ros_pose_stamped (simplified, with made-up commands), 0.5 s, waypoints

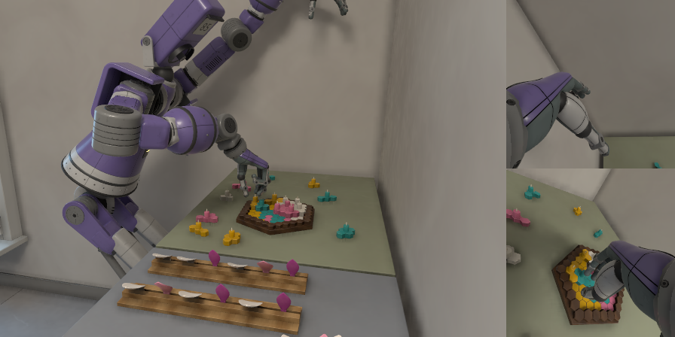R 415 -201 878, 0 -1 -100, 84 54 -1, 22, tips 15 28 125, 24 66 126, 6 66 126, -10 40 66. L 634 136 1399, 22 -21 -95, -96 -22 -17, 96, tips 15 12 123, 21 -106 124, 4 -106 125, -13 -107 122. Base. Camera 508 -1271 1251, -8 96 -27, 100 9 1
right_pose: {position: {x: 0.4151, y: -0.2013, z: 0.8784}, orientation: {x: 0.478, y: 0.878, z: -0.004, w: 0.002}}
right_gripper: {position: 0.0224}
right_thumb: {thumb_x: 0.0148, thumb_y: 0.0284, thumb_z: 0.1249}
right_index: {index_x: 0.0241, index_y: 0.0658, index_z: 0.1259}
right_middle: {middle_x: 0.0062, middle_y: 0.0657, middle_z: 0.1257}
right_ring: {ring_x: -0.0096, ring_y: 0.0402, ring_z: 0.0656}
left_pose: {position: {x: 0.6342, y: 0.1357, z: 1.3993}, orientation: {x: 0.767, y: -0.623, z: 0.156, w: 0.013}}
left_gripper: {position: 0.0960}
left_thumb: {thumb_x: 0.0151, thumb_y: 0.0120, thumb_z: 0.1231}
left_index: {index_x: 0.0211, index_y: -0.1057, index_z: 0.1242}
left_middle: {middle_x: 0.0040, middle_y: -0.1062, middle_z: 0.1253}
left_ring: {ring_x: -0.0126, ring_y: -0.1069, ring_z: 0.1215}
base: {forward: 0.0000, left: 0.0000, turn_left: 0.000}

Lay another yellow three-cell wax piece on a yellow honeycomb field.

right_pose: {position: {x: 0.3415, y: -0.2779, z: 0.8784}, orientation: {x: 0.198, y: 0.980, z: -0.003, w: 0.000}}
right_gripper: {position: 0.0227}
right_thumb: {thumb_x: 0.0147, thumb_y: 0.0285, thumb_z: 0.1249}
right_middle: {middle_x: 0.0061, middle_y: 0.0658, middle_z: 0.1256}
right_ring: {ring_x: -0.0096, ring_y: 0.0402, ring_z: 0.0658}
left_pose: {position: {x: 0.6332, y: 0.1364, z: 1.3989}, orientation: {x: 0.766, y: -0.624, z: 0.156, w: 0.012}}
base: {forward: 0.0003, left: -0.0003, turn_left: 0.000}
